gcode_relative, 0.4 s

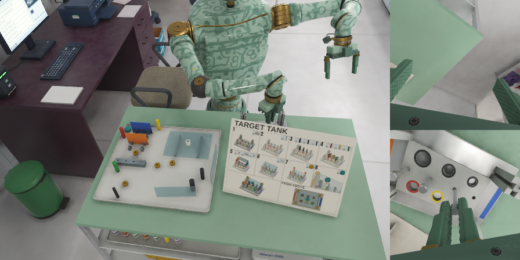R 486 54 103, 0 0 -100, -41 91 0, 11. L 428 378 231, 38 0 -92, 0 100 0, 110. Base. Camera 1342 -380 1056, -68 9 -73, 21 97 -8

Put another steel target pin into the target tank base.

T1 G91 G1 X-0.1 Y0.3 Z-4.0 A0.0 B0.0 C0.0 S0.0
